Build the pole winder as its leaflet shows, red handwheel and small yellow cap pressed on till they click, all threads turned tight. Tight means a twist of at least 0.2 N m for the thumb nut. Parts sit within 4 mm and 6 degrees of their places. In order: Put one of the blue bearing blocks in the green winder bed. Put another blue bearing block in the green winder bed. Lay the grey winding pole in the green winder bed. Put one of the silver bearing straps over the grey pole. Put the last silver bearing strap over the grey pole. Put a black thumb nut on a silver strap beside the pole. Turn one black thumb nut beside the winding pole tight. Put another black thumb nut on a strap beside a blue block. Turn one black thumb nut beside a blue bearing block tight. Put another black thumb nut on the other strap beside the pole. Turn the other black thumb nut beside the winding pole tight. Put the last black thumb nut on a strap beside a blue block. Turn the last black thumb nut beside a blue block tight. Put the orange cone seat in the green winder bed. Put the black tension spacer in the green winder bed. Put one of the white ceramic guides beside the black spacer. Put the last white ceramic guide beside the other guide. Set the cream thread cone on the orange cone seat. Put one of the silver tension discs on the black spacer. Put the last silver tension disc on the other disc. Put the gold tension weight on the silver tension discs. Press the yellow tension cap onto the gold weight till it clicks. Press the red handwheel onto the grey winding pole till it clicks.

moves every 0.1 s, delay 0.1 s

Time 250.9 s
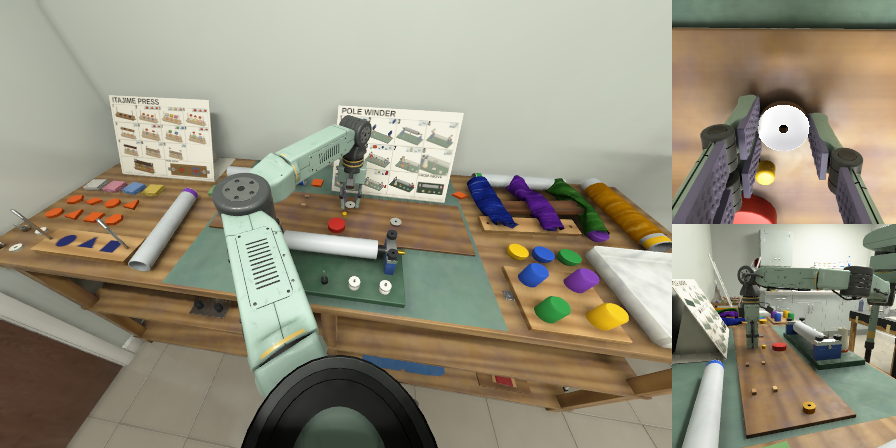C546 R514621398500600500599500486033e462564324 E502545

R492466468
R488475457
R486483449
R486487447
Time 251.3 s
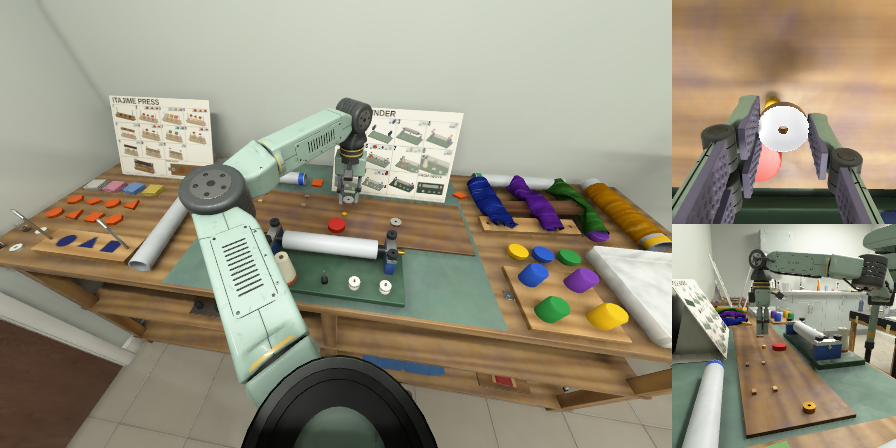C546 R511608386499600501599501486033e453557317 E502545

R486488447
R486488446
R486489446e472489465
R486489446
